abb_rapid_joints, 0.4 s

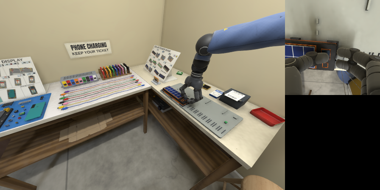R joints 125 22 -121 106 -66 26 -63, 738 -63 44, 0 -1 -100, -60 -80 0, 16, tips 0 -20 159, 15 19 160, -15 19 160. Torso joints 445. Camera 136 29 475, 74 31 -60, 38 -92 0
MoveAbsJ [124.7,22.0,-120.8,105.8,-65.9,25.8,-62.6], vmax, fine, tool0;
g_MoveTo 16.4;
Set_thumb [0.0,-20.1,158.5];
Set_index [15.2,18.8,160.4];
Set_middle [-15.2,18.7,160.5];
Set_torso [445.0];

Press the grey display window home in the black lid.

MoveAbsJ [123.8,22.0,-121.0,105.9,-65.6,24.9,-62.5], vmax, fine, tool0;
g_MoveTo 16.6;
Set_thumb [0.0,-20.3,158.5];
Set_index [15.2,18.8,160.5];
Set_middle [-15.2,18.8,160.4];
